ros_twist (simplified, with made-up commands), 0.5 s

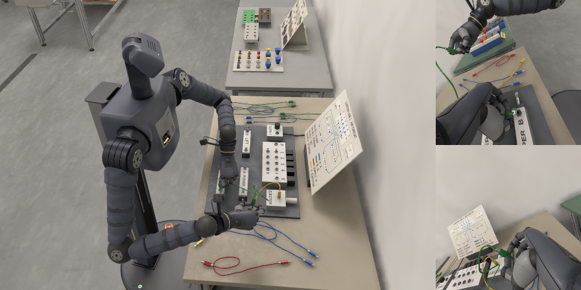R 482 -109 198, 8 93 -36, 100 -9 -1, 2, tips 18 34 106, 18 57 108, 7 45 63, -10 42 56, -22 41 51. L 310 54 85, -16 -2 -99, -42 90 5, 0, tips 17 -41 106, 19 -51 107, 7 -45 63, -10 -43 56, -22 -42 51. Base. Camera 649 -961 1250, -24 71 -66, 96 29 -4

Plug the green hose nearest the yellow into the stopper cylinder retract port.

right_twist: {linear: {x: 0.003, y: -0.047, z: 0.014}, angular: {x: -0.14, y: 0.02, z: 0.07}}
right_gripper: {position: 0.000}
right_thumb: {thumb_x: 0.000, thumb_y: 0.000, thumb_z: 0.000}
right_index: {index_x: 0.000, index_y: 0.000, index_z: 0.000}
right_middle: {middle_x: 0.000, middle_y: 0.000, middle_z: 0.000}
right_ring: {ring_x: 0.000, ring_y: 0.000, ring_z: 0.000}
right_little: {little_x: 0.000, little_y: 0.000, little_z: 0.000}
left_twist: {linear: {x: 0.000, y: 0.000, z: 0.010}, angular: {x: 0.00, y: 0.00, z: 0.00}}
left_gripper: {position: 0.000}
left_thumb: {thumb_x: 0.000, thumb_y: 0.000, thumb_z: 0.000}
left_index: {index_x: 0.000, index_y: 0.000, index_z: 0.000}
left_middle: {middle_x: 0.000, middle_y: 0.000, middle_z: 0.000}
left_ring: {ring_x: 0.000, ring_y: 0.000, ring_z: 0.000}
left_little: {little_x: 0.000, little_y: 0.000, little_z: 0.000}
cmd_vel: {linear: {x: 0.000, y: 0.000}, angular: {z: 0.000}}
